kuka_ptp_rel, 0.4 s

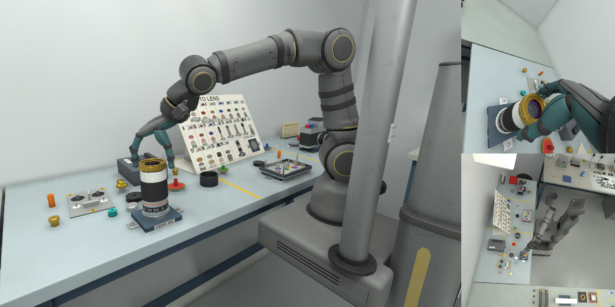R joints -40 8 27 100 -28 43 43, 290 411 140, -1 -1 -100, 78 62 -2, 70, tips 13 -2 104, 20 80 105, 6 80 105. Torso joints 461. Base. Camera -224 624 314, 73 -63 -27, -65 -76 2

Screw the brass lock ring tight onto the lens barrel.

PTP_REL {A1 16.17, A2 6.26, A3 8.53, A4 -5.70, A5 36.55, A6 6.08, A7 -69.67}
GRIP(69.5)
